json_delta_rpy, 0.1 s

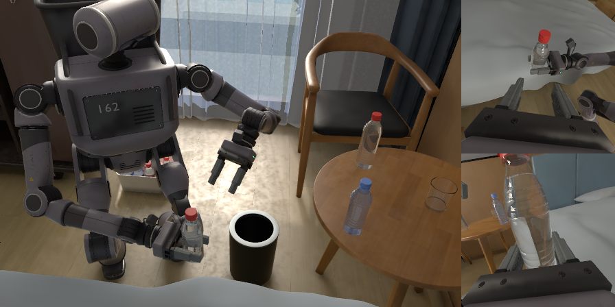R 530 115 664, 58 81 -4, 81 -58 0, 54. L 426 213 783, 46 -62 -63, -80 -60 1, 58. Camera 1227 -74 1533, -75 29 -60, 35 94 2

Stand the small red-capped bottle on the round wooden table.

{"right": {"grip": 0.51}, "left": {"position": {"x": 12.8, "y": -12.4, "z": 14.1}, "rotation": {"roll": 0.0, "pitch": 0.0, "yaw": -1.5}}}
